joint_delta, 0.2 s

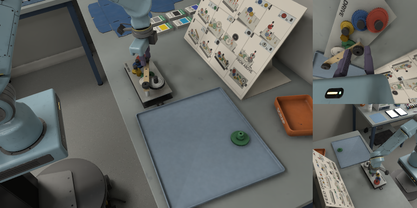R joints -2 29 0 101 -15 59 26, 565 19 85, 1 1 -100, 64 77 1, 33. Torso joints 405. Base. Camera 396 -674 589, 16 67 -73, 92 -36 -12

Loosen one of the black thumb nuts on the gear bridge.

R449506420492547505744500 B500500500
